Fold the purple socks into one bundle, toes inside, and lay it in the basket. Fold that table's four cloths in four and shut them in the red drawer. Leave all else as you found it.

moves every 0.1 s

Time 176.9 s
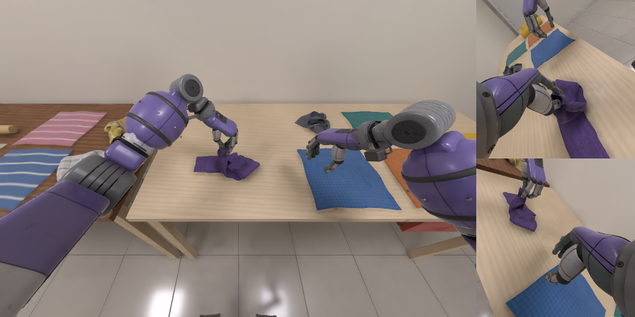C548 R560590326500600500451500587044t515517624i521576626m504576626r487577622e606574249 L489599351493600500400493502000t519452621i531444626m505451623r487451622e433566293 E500548

L520503499500501502500
L520505499500501503500m500505498
L521506500500501503500
L520507500501501502500
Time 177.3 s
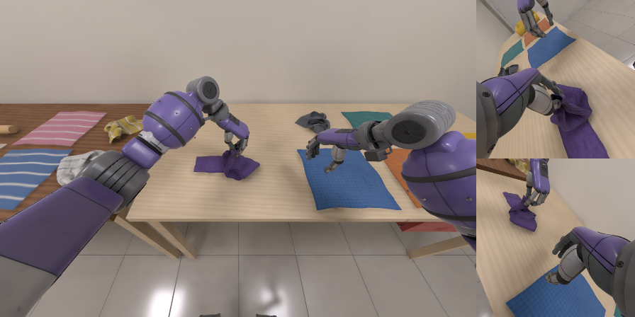C548 R560590326500600500451500587044t515517624i521576626m504576626r487577622e606574249 L498601350488599500401488503000t519452621i531444626m504451623r487451622e439565295 E500548

L519507499501502502500
L518508499500502502500t500478488
L518509499500501502500
L515511499500501502500
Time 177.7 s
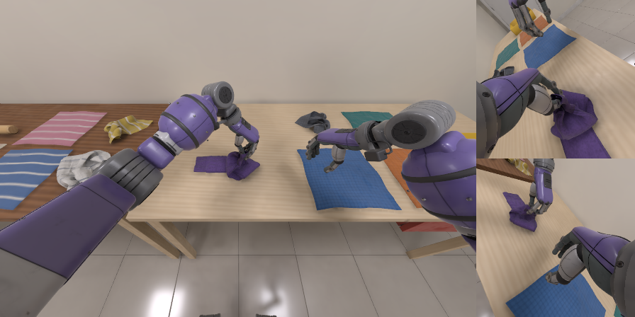C548 R560590326500600500451500587044t515517624i521576626m504576626r487577622e606574249 L505604350485599501401485506000t519452621i531444626m504451623r487451622e446565296 E500548

L514513499500502502500
L514514499
L512515499500501501500
L509514499500501501500
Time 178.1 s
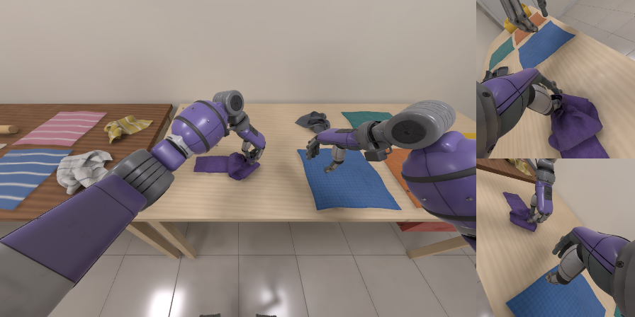C548 R560590326500600500451500587044t515517624i521576626m504576626r487577622e606574249 L511611349483599501402483508000t519452621i531444626m504451623r487451622e452565296 E500548

L507510500501501501500
L503506500
hold
hold
hold
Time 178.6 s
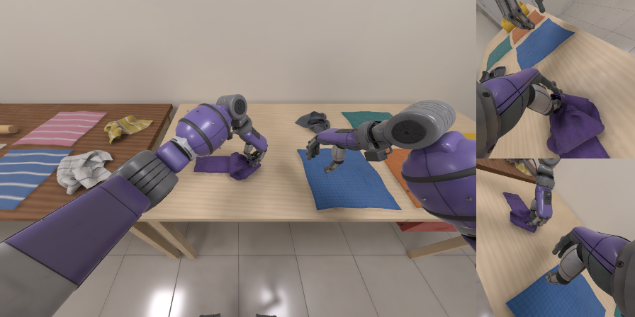C548 R560590326500600500451500587044t515517624i521576626m504576626r487577622e606574249 L512613349483598502402483508000t519452621i531444626m504451623r487451622e454566295 E500548

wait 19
L501504500
L502507500
L501506500
hold
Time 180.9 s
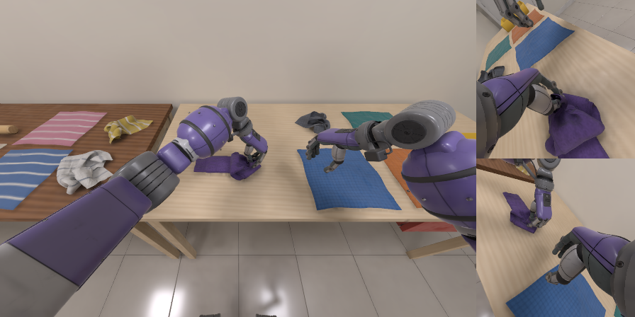C548 R560590326500600500451500587044t515517624i521576626m504576626r487577622e606574249 L513615349483598502402483508000t519452621i531444626m504451623r487451622e454566295 E500548

hold
L500500500
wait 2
Lt500482491i489517493m500504498
Lt498494498i490510496m500498500r500496500
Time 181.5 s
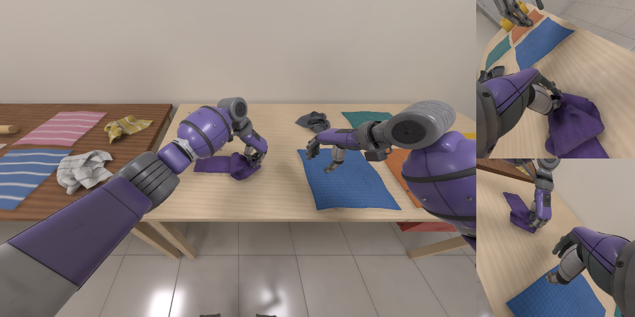C548 R560590326500600500451500587044t515517624i521576626m504576626r487577622e606574249 L512615349483598502402482508000t517451621i526442627m504450623r487451621e454566295 E500548

Lt498508503i493502499m500493502r500492500
Lt498513503i497502498m500492502r500492500
Lt498514503i497504498m500493501
Lt499509502i498503499m500498501r500499500
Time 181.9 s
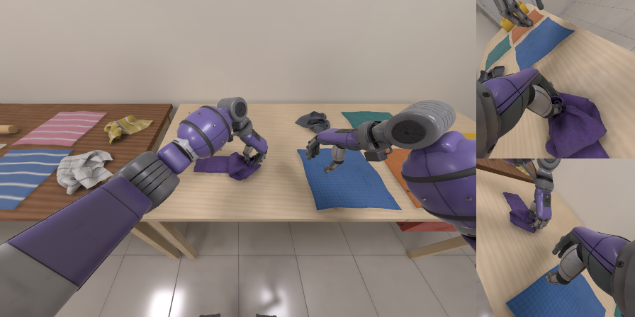C548 R560590326500600500451500587044t515517624i521576626m504576626r487577622e606574249 L512615349483598502402483508006t515464624i521443625m504442625r487443621e454566295 E500548

Lt500508501i499497500m500496500r500496500
Lt500503500i500496500
Lm500498500
Lt500499500
Lt500503500i500496500m500497500r500496500
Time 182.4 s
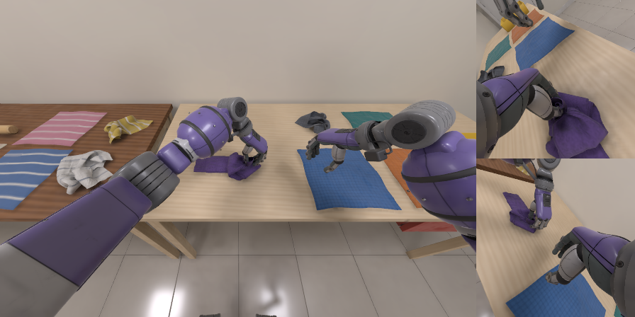C548 R560590326500600500451500587044t515517624i521576626m504576626r487577622e606574249 L513615349483598502402483508013t515468624i521440625m504439625r487439621e454566295 E500548

Lt500503500
hold
Lt500501500
Lt500504500i500497500m500496500r500497500
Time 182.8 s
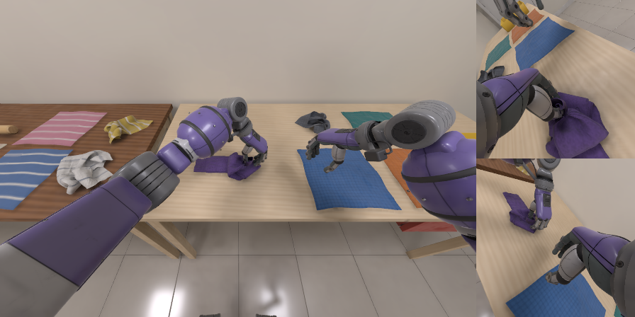C548 R560590326500600500451500587044t515517624i521576626m504576626r487577622e606574249 L512615349483598502402483508019t515470624i521436625m504436625r487435621e454566295 E500548

hold
hold
Lt500501500m501500500
Lt500503500i500496500m500497500r500496500
hold
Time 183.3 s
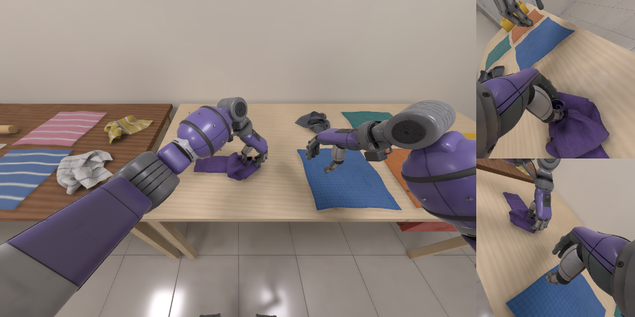C548 R560590326500600500451500587044t515517624i521576626m504576626r487577622e606574249 L512615349483598502402482508026t514474624i521433625m504432625r487432621e454566295 E500548

hold
hold
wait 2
L500495500
L500487500
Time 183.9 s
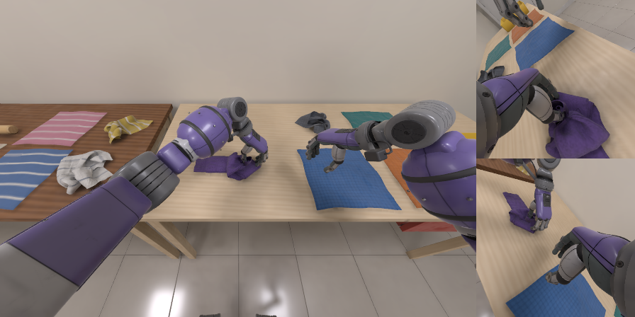C548 R560590326500600500451500587044t515517624i521576626m504576626r487577622e606574249 L512615349483598502402482508031t514476624i521430625m504430625r487429621e454566295 E500548

L500481500
L500481500
L500481500
L500481501
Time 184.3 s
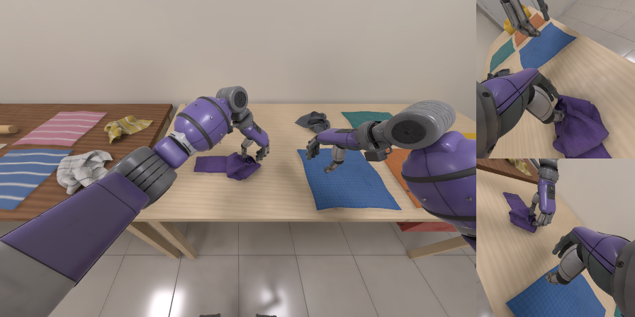C548 R560590326500600500451500587044t515517624i521576626m504576626r487577622e606574249 L513606349483598502402483508031t514476624i521430625m504430625r487429621e453563296 E500548

L500485500
hold
hold
hold
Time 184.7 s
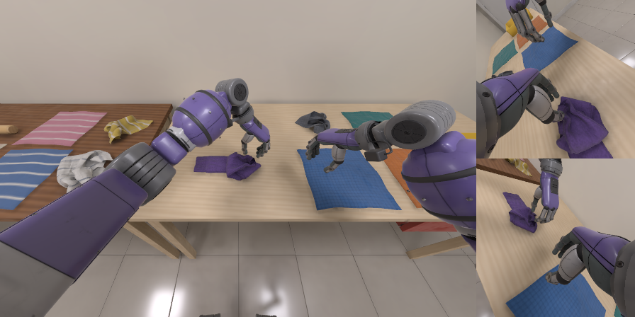C548 R560590326500600500451500587044t515517624i521576626m504576626r487577622e606574249 L513602349483598502402483508031t514476624i521430625m504430625r487429621e453562297 E500548

hold
L499500500
L493498501500500499500
L485497501500499498500
L476496500499498497500e476503498
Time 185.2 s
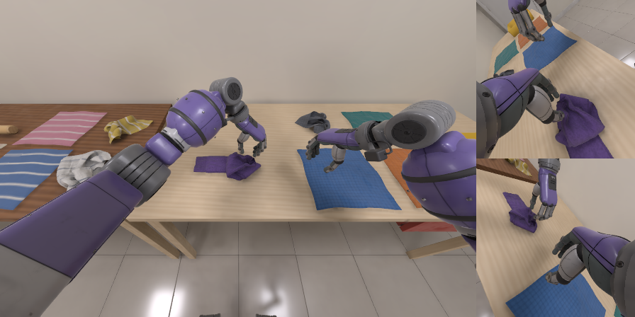C548 R560590326500600500451500587044t515517624i521576626m504576626r487577622e606574249 L508601349484599502401484507031t514476624i521430625m504430625r487429621e450563297 E500548

L470495500499498496500
L467496501500498496500
L467498501500498496500
L469499501499498496500
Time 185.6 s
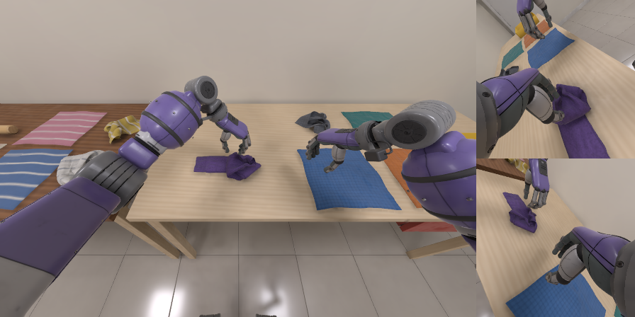C548 R560590326500600500451500587044t515517624i521576626m504576626r487577622e606574249 L495600350490600501401490504031t514476624i521430625m504430625r487429621e438565295 E500548

L468500501499498496500
L467500501500498496500
L468502501500499497500
L465506501500499498500
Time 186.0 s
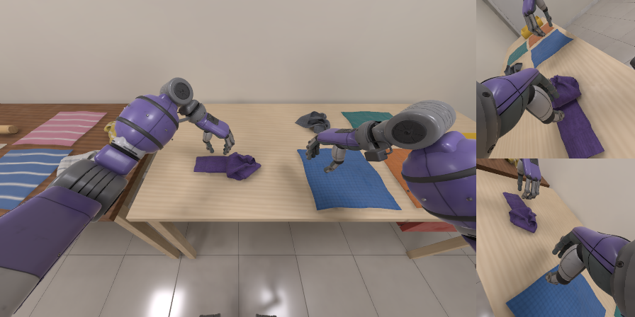C548 R560590326500600500451500587044t515517624i521576626m504576626r487577622e606574249 L481600351496600500400496502031t514476624i521430625m504430625r487429621e428567291 E500548

L463509501499500498500
L466513501499500498500
L470516501500500498500
L480520500
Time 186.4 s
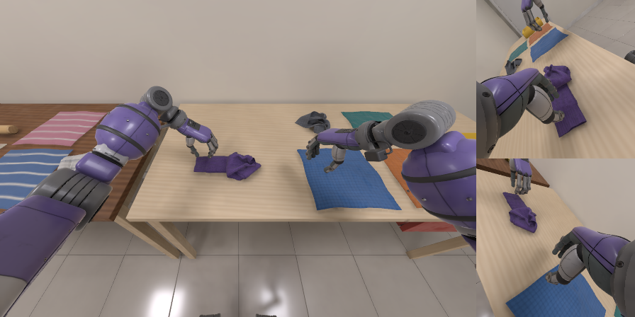C548 R560590326500600500451500587044t515517624i521576626m504576626r487577622e606574249 L468605351499600500400499502031t514476624i521430625m504430625r487429621e421568287 E500548

L489521500500500499500
L495520500
L498518500
L500511500
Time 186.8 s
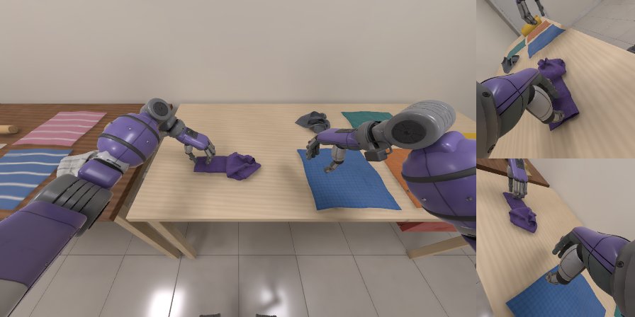C548 R560590326500600500451500587044t515517624i521576626m504576626r487577622e606574249 L465614351500600500400500502031t514476624i521430625m504430625r487429621e421571286 E500548

hold
hold
hold
L500502501
L499505501
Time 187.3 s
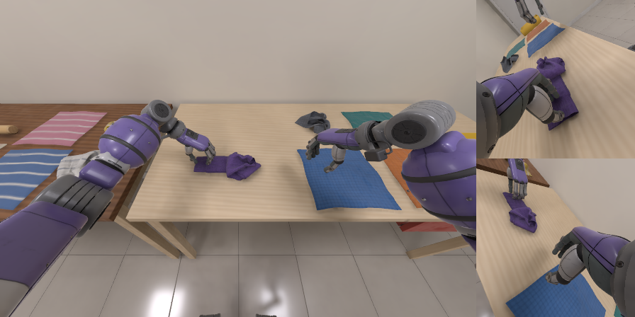C548 R560590326500600500451500587044t515517624i521576626m504576626r487577622e606574249 L465615351500600500400500502031t514476624i521430625m504430625r487429621e421571286 E500548

L498506501
L498506501
hold
hold
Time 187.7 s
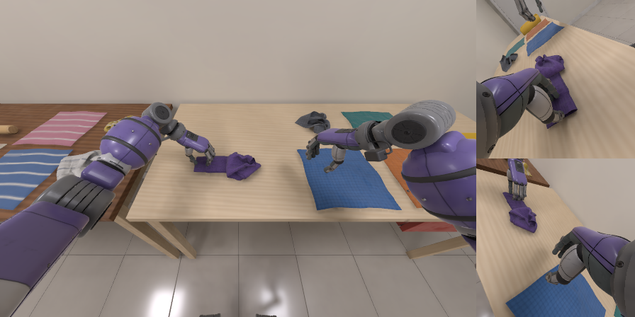C548 R560590326500600500451500587044t515517624i521576626m504576626r487577622e606574249 L464617352500600500400500502031t514476624i521430625m504430625r487429621e422572286 E500548

L500500500
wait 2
L500502500
L500503500
L500504500
L500503500
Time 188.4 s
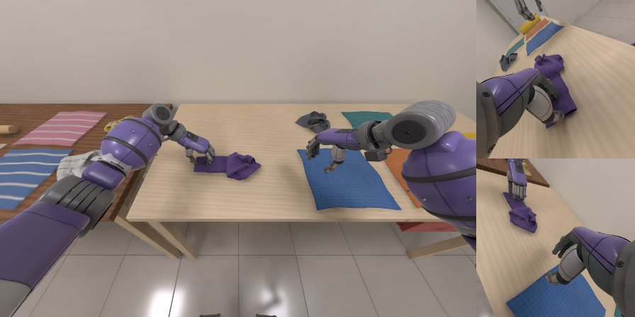C548 R560590326500600500451500587044t515517624i521576626m504576626r487577622e606574249 L464618352500600500400500502031t514476624i521430625m504430625r487429621e422572286 E500548

L500503500
L499504500t501501500
L499504500
L500504500
hold
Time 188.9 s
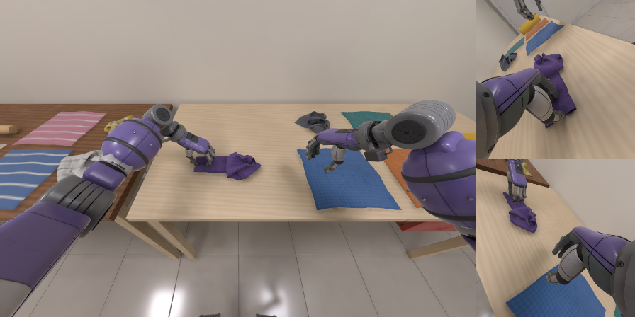C548 R560590327500600500451500587044t515517624i521576626m504576626r487577622e606574249 L464619352500600500400500502031t515476624i521430625m504430625r487429621e422572286 E500548

hold
Li501500501
hold
Lm500499501
Li500499500
Lt500499500i500501500m500501500r500502500
Lt500495499i500504499r500507500
L500504499500500500500t501489498i500507499m500503499
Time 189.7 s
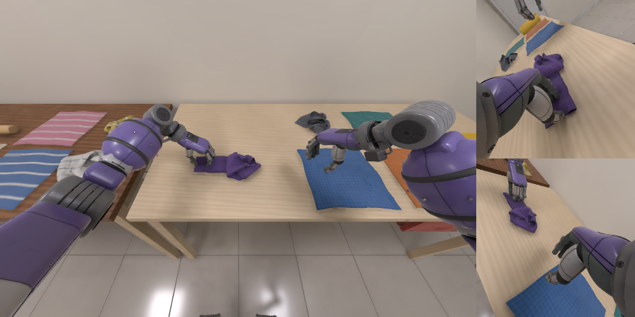C548 R560590326500600500451500587044t515517624i521576626m504576626r487577622e606574249 L465619352500600500400500502028t515475624i521432625m504431625r487433622e423572286 E500548

Lt501484496i499510498m500504499
L501503500t501486497i499508498m500504499r500502500
Lt501490497i500507498m500504499r500503500
L501502500i500505499m500503500r500503500
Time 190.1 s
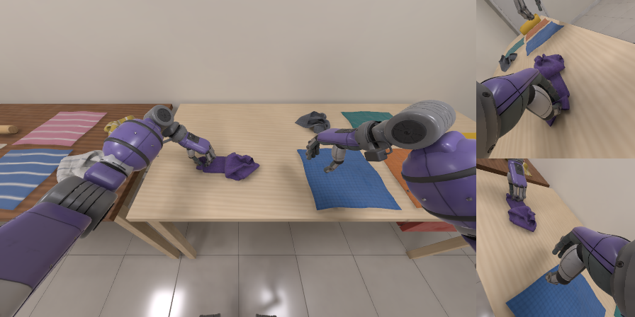C548 R560590326500600500451500587044t515517624i521576626m504576626r487577622e606574249 L465619352500600500400500502005t517459620i521441623m504437623r487438622e423572286 E500548

L500503500t500497499m500503500r500503500
L500503500t500497500i500504499r500503500
L500503500m500502500
L501503500t500496499i500504499m500502500r500502500
Li500505499m500502500r500502500
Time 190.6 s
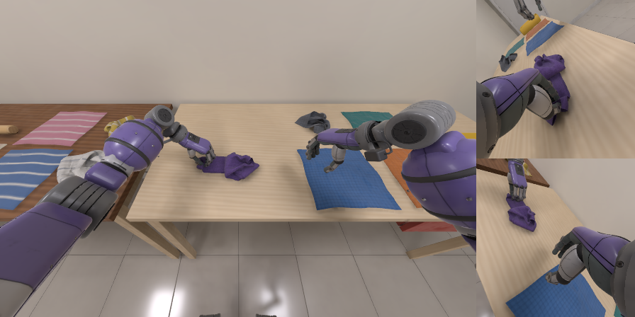C548 R560590326500600500451500587044t515517624i521576626m504576626r487577622e606574249 L466620352500600500400500502002t516458621i521443623m504440623r487441621e423572286 E500548

L501503500t500495498
L501504500m500502500
L501504499t500494498r500501500
L502503499i500504499r500501500
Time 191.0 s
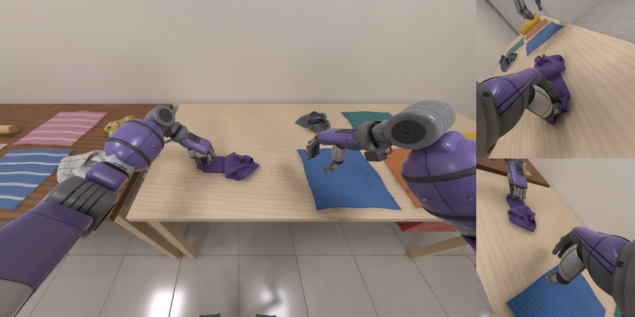C548 R560590326500600500451500587044t515517624i521576626m504576626r487577622e606574249 L466620352500600500400500502001t516459621i521444623m504442623r487443621e423572286 E500548

Li500505499r500501500
L502503500t500493498m500501500r500501500
Lr500501500
Lt500492498i499505499r500501500
Lm500502500r500501500
Lt500491497i499506498r500501500
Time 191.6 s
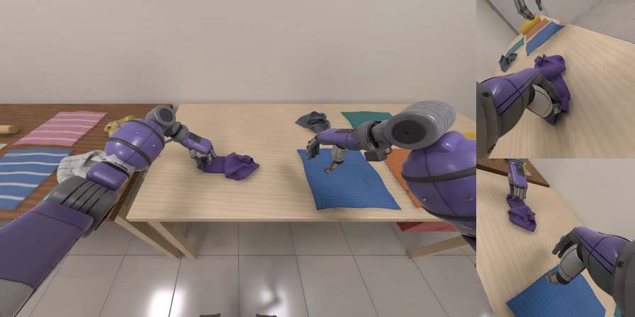C548 R560590326500600500451500587044t515517624i521576626m504576626r487577622e606574249 L467619352500600500400500502001t516459622i521445624m504442623r487444621e424572286 E500548

Lr500502500
Li500507498m500502500
Lt501490497
hold
Lm500502499r500501500
Lt500489496i500508497
Lr500501500
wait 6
L501500499
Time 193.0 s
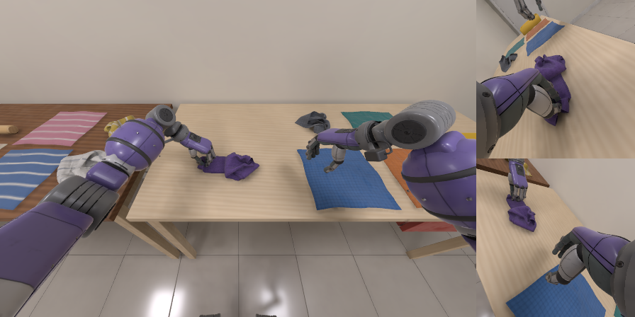C548 R560590326500600500451500587044t515517624i521576626m504576626r487577622e606574249 L467619352500600500400500502000t517459622i521445625m504444624r487448621e424572286 E500548

L502495499
L504488499
L505482500500499500500t500489496m500502499
L506482500
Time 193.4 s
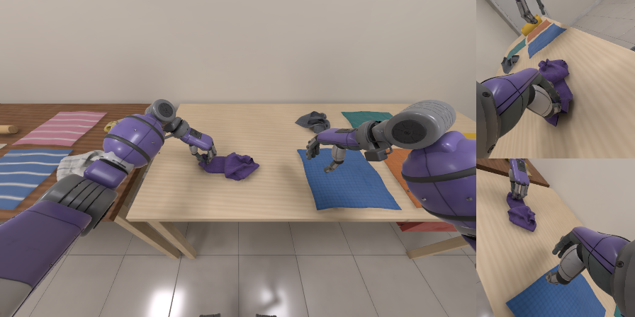C548 R560590326500600500451500587044t515517624i521576626m504576626r487577622e606574249 L468614351500600500400500501000t517459622i522445625m504444624r487448621e423572286 E500548

L508483500
L510484500
L511485500500500501500r500501500
L512486499500500503500
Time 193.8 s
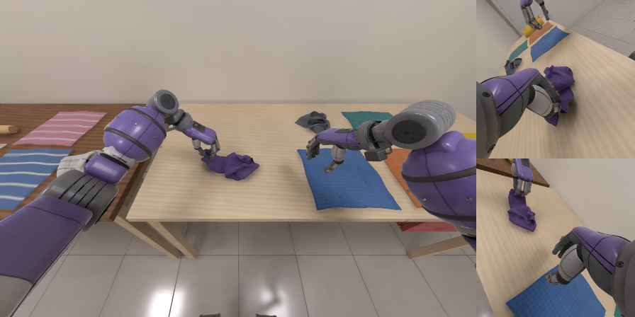C548 R560590326500600500451500587044t515517624i521576626m504576626r487577622e606574249 L473607351499600500400499501000t517459622i522444625m504444624r487448622e424570288 E500548

L515487499500500503500
L517487500500500503500
L518488500
L519490500500500502500
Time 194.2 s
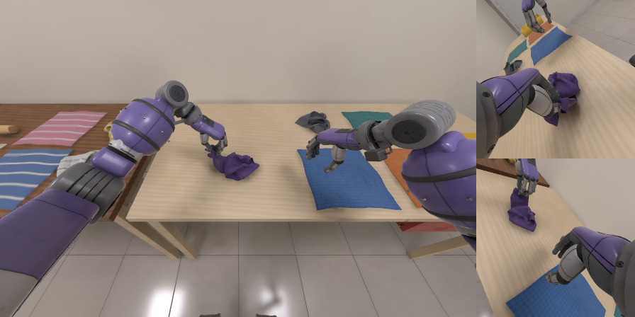C548 R560590326500600500451500587044t515517624i521576626m504576626r487577622e606574249 L479602351495600500400495501000t517459622i522444625m504444624r487449621e427568290 E500548

L519493500500500503500
L519496500500500503500
L518499500500500503500
L519500501500500503500
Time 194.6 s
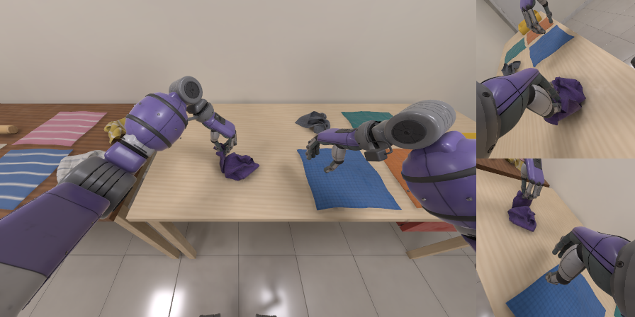C548 R560590326500600500451500587044t515517624i521576626m504576626r487577622e606574249 L488600351490599500401490501000t517459622i522444625m504444624r487449621e433566293 E500548

L520502500500500503500
L520503499500500504500
L520503499500500504500
L520504500500500503500
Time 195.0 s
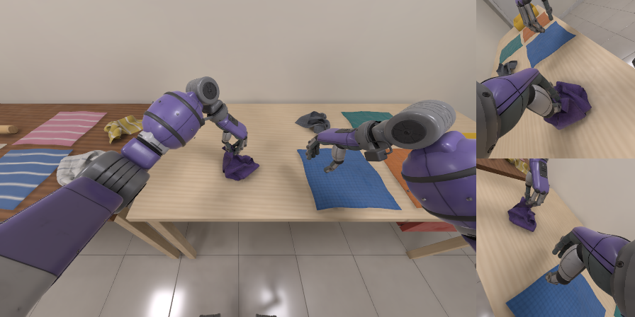C548 R560590326500600500451500587044t515517624i521576626m504576626r487577622e606574249 L495601351485599500401485501000t517459622i522444625m504444624r487449621e439565295 E500548

L520504500500500503500
L518505500500500504500
L518506500500500503500
L517508500500500503500m501502500
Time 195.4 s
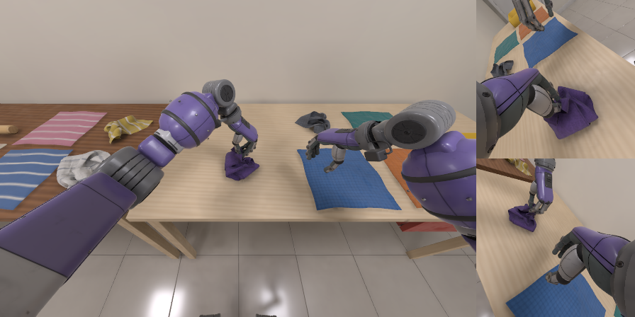C548 R560590326500600500451500587044t515517624i521576626m504576626r487577622e606574249 L504604351480598500402480501000t517459622i522444625m504445624r487449621e447564296 E500548

L517509500500500503500
L516511500501500503500
L516513499501500503500t500489496i499509497m500503499
L512511499500500502500
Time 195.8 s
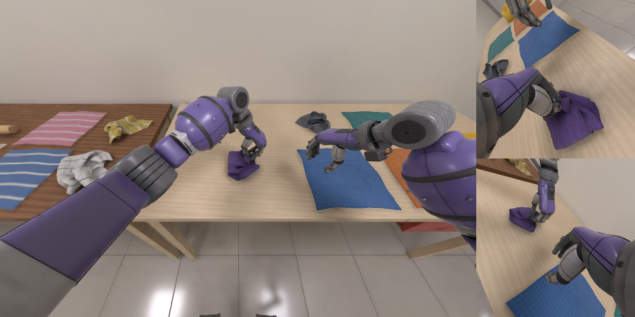C548 R560590326500600500451500587044t515517624i521576626m504576626r487577622e606574249 L510608350476597500403476501000t517459622i522444625m505445624r487449621e454563296 E500548

L508507500500500502500
L504504500t500488496i499510497
Lr500501500
Lm500503499
Lt500487495i499510496
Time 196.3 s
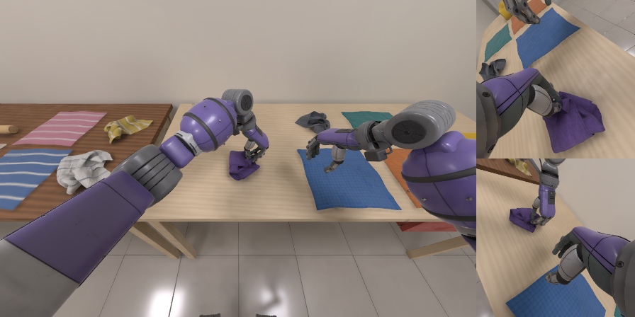C548 R560590326500600500451500587044t515517624i521576626m504576626r487577622e606574249 L512610350474596500404474501000t516459623i522445626m504445624r487449622e456563296 E500548

Li499511496r500501500
Lm500503499
L501501499500502500500
L502503496500504500500
L502505494500504499500t501486495m500503499r500501500
L502506493500504499500
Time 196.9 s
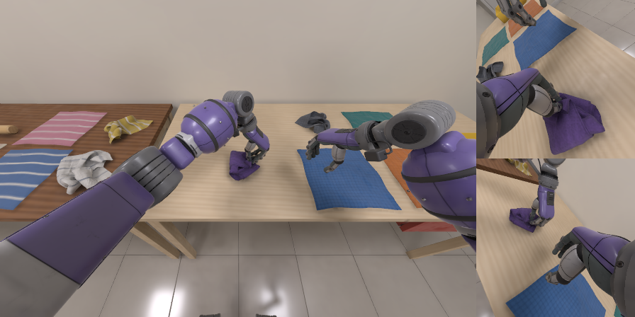C548 R560590326500600500451500587044t515517624i521576626m504576626r487577622e606574249 L512611349474597502403474505000t516459623i522445626m504446624r487450622e456564296 E500548

L502505493500505500500
L502505494500505500500m500504498
L501504495500504500500
hold
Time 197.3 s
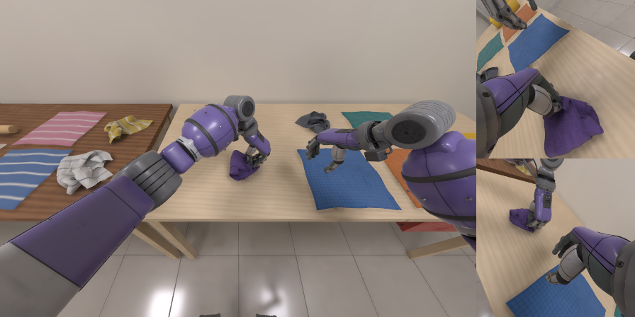C548 R560590326500600500451500587044t515517624i521576626m504576626r487577622e606574249 L513613346475597503404475511000t516459623i522445626m504447624r487451622e456566295 E500548

Li498512496
hold
hold
Lt501485494r500501500
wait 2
Lt501489496i500509496m501502499r500498500
Lt500497499i500503498m501499500r500494500
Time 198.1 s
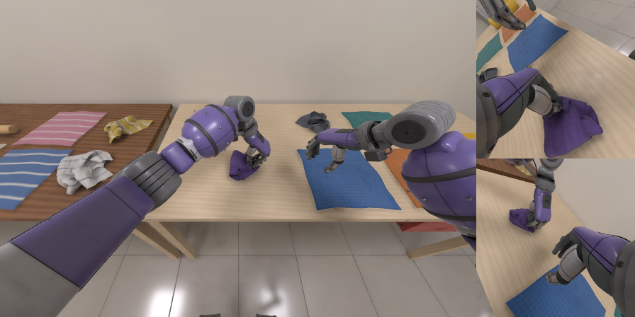C548 R560590326500600500451500587044t515517624i521576626m504576626r487577622e606574249 L513613346475597503404474512000t516459624i521445626m504447624r487451621e456566295 E500548

Lt499504501i500498499m500496501r500493500
Lt499505501i500498500r500493500
Lt499505501i500498500m500497501
Lt500505500i500498500m500498500r500496500
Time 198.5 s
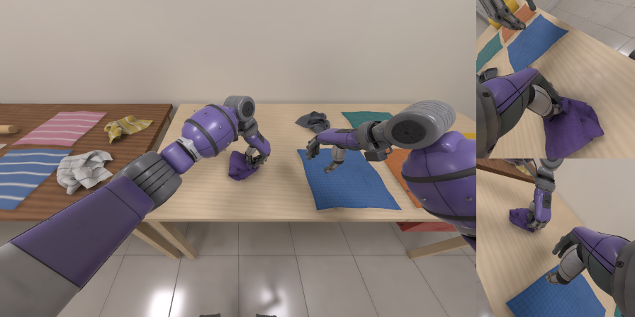C548 R560590326500600500451500587044t515517624i521576626m504576626r487577622e606574249 L513613346475597503404474512005t515463624i521443626m504443625r487443621e456566295 E500548

Lt500505500i500497500m500497500r500496500
Lt500503500
Lt500501500
Lt500501500i500498500m500498500r500498500
Lt500503500i500497500m500497500r500497500
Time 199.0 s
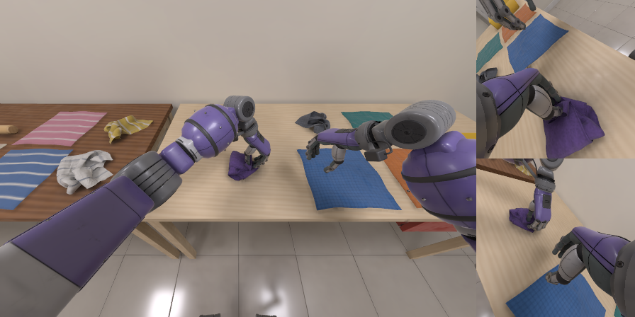C548 R560590326500600500451500587044t515517624i521576626m504576626r487577622e606574249 L513613346475597503404474512013t515467624i521439625m504439625r487438621e456566295 E500548

Li500497500m500497500
hold
Li500498500m500498500r500498500
Lt500503500i500497500m500497500r500497500
Li500497500r500497500
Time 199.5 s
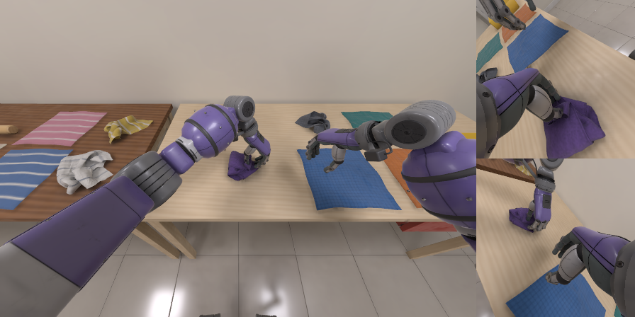C548 R560590326500600500451500587044t515517624i521576626m504576626r487577622e606574249 L513613346475597503404474512021t515471624i521435625m504435625r487434621e456566295 E500548

hold
Lt501502500m500499500r500499500
Lt501504500i500497500m500497500r500497500
Li500497500m500497500
Lt500502500
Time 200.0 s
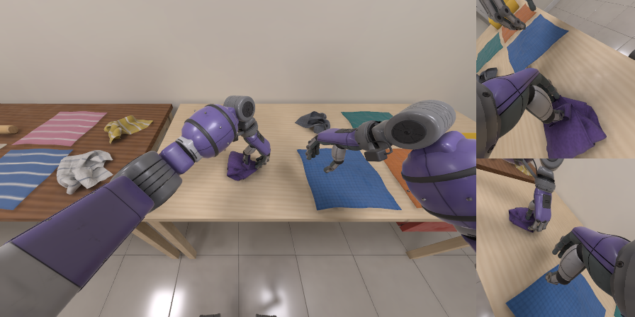C548 R560590326500600500451500587044t515517624i521576626m504576626r487577622e606574249 L513613346475597503404474512029t515475624i521431625m504431625r487431621e456566295 E500548

Lt500501500i500498500m500498500r500498500
Lt500503500i500496500m500496500r500497500
Li500497500m500497500r500497500
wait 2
Lt500501500
L500499500
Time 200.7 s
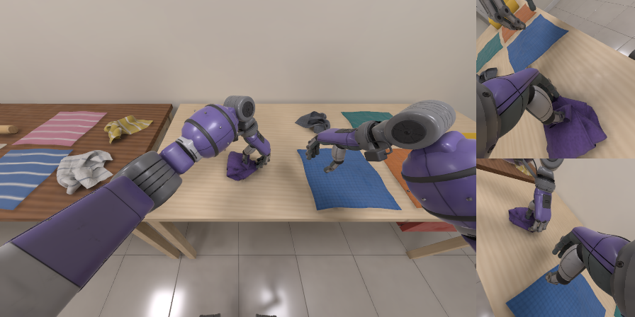C548 R560590326500600500451500587044t515517624i521576626m504576626r487577622e606574249 L513613346475597503404474512035t515478624i521428626m504428625r487427622e456566295 E500548

L500492501
L499484501
L498480502
L498480502
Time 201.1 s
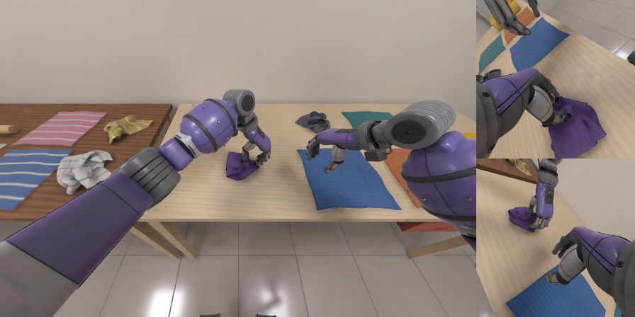C548 R560590326500600500451500587044t515517624i521576626m504576626r487577622e606574249 L513608347475597503404474512036t515478624i521428626m504428625r487427622e455564296 E500548

L499479502
L499480501
L499480501
L498481501
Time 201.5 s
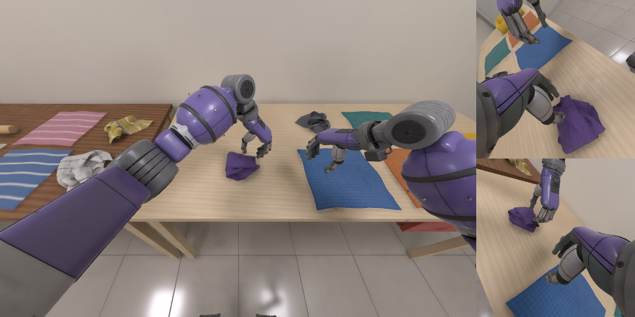C548 R560590326500600500451500587044t515517624i521576626m504576626r487577622e606574249 L512599347475597504404474512036t515478624i521428626m504428625r487427622e455560298 E500548

L499488501
L500495501
hold
L500500500
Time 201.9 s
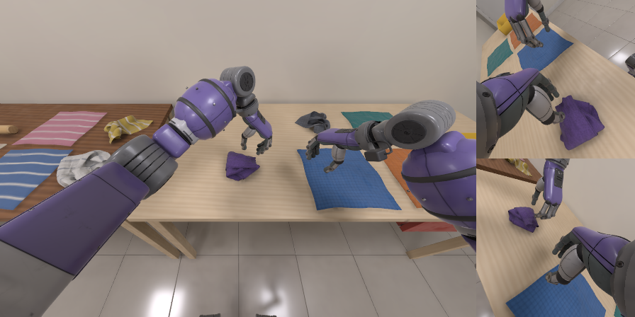C548 R560590326500600500451500587044t515517624i521576626m504576626r487577622e606574249 L512596348475597503404474512036t515478624i521428626m504428625r487427622e455559298 E500548

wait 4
L499500500
R498500501t500498500i500502500m500502500r500502500 L493498500500497499500
R495500503500501500500r500503500 L486497500500493498500t500501500i500499500m500499500e482504499
R491501505500502500500t500495500i499505500m501505500r500505500 L478495500500489498500
